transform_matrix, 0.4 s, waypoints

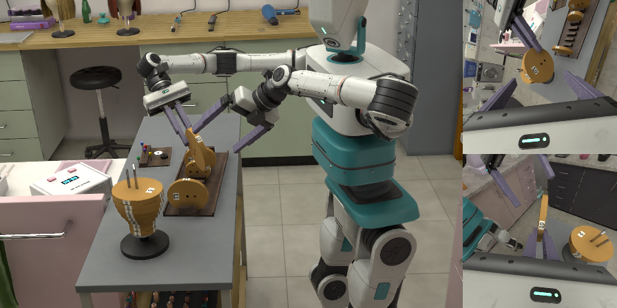R 525 6 280, -27 72 -64, 96 20 -19, 14. L 466 111 322, 63 -40 -67, -77 -18 -61, 128. Base. Camera 725 1531 994, -18 -88 -45, -97 23 -6
right matrix: 0.011 0.962 -0.274 0.525 0.665 0.198 0.721 0.006 0.747 -0.190 -0.637 0.280; gripper: 0.014
left matrix: -0.123 -0.771 0.625 0.466 -0.900 -0.179 -0.398 0.111 0.418 -0.612 -0.672 0.322; gripper: 0.128
base: 0.000 0.000 0.000

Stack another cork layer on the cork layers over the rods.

right matrix: 0.102 0.958 -0.267 0.529 0.624 0.148 0.767 0.032 0.775 -0.245 -0.583 0.277; gripper: 0.000
left matrix: -0.597 -0.500 0.627 0.466 -0.798 0.453 -0.399 0.111 -0.085 -0.738 -0.669 0.322
